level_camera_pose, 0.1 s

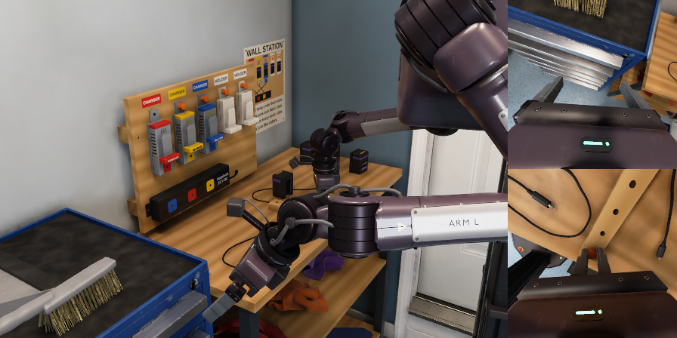R 186 678 1352, 0 100 0, 0 0 100, 16. L -59 501 701, -60 76 23, 34 -1 94, 110. Base. Camera 719, -1 37 93, 100 3 0
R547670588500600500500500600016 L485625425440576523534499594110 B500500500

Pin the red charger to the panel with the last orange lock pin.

R547668588500600500500500600000
